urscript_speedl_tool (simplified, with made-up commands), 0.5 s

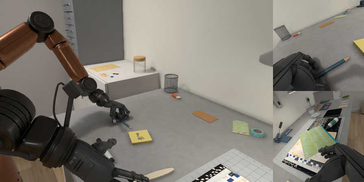R -21 262 315, 54 48 69, 60 36 -72, 81, tips 13 -10 103, 18 89 104, 3 90 105, -11 90 102. L -68 455 805, 29 88 -38, -79 0 -61, 15, tips 14 -20 91, 14 -59 92, 5 -36 61, -9 -34 54. Camera 454, 0 36 93, 100 1 0

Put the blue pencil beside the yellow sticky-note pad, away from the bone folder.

right: speedl(in_tool([0.000, 0.000, 0.000, 0.00, 0.00, 0.00]), a=5)
right: rq_move(0)
right: set_thumb([0.000, 0.000, 0.000])
right: set_index([0.000, 0.000, 0.000])
right: set_middle([0.000, 0.000, 0.000])
right: set_ring([0.000, 0.000, 0.000])
left: speedl(in_tool([0.021, 0.005, -0.040, -0.01, 0.05, -0.01]), a=5)
left: rq_move(207)
left: set_thumb([0.000, 0.000, 0.000])
left: set_index([0.000, 0.000, 0.000])
left: set_middle([0.000, 0.000, 0.000])
left: set_ring([0.000, 0.000, 0.003])
